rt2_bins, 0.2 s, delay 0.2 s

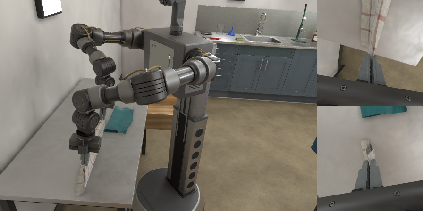R 426 -82 964, 10 -6 -99, -84 53 -11, 3. L 609 208 963, 9 -6 -99, -84 53 -11, 3. Base. Camera 776 956 1631, -49 -73 -48, -84 54 5

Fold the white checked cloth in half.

0 105 143 105 131 133 128 243 105 143 105 131 132 128 243 128 128 128
